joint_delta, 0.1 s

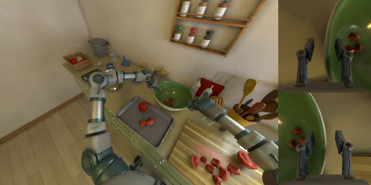R joints 118 12 -110 79 -92 52 -103, 663 42 96, 54 26 -80, -1 -95 -31, 45. L joints -42 134 36 86 125 -37 25, 660 318 89, 53 -27 -81, 0 -95 32, 45. Torso joints 279. Base. Head 41 47. Camera 112 56 668, 51 45 -73, 66 -75 0

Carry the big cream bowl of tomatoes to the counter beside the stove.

R499500500500500500499500 L500501499500498502501500 B500500500
